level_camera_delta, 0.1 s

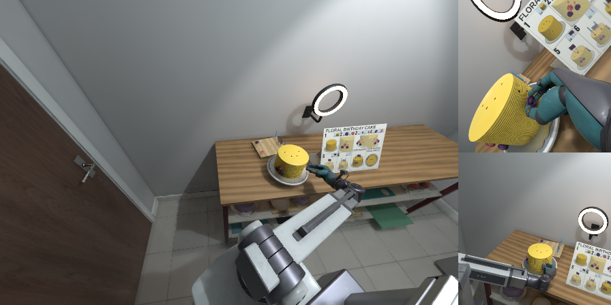R 455 677 551, -82 25 52, 57 24 78, 20, tips 15 29 122, 24 64 123, 6 65 123, -8 29 64, -17 31 57. Base. Camera 1655, 0 71 71, 100 0 0

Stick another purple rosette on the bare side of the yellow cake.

R496500502500500500485t501511497i499495499m500494498r500500498l501500501 B500500500
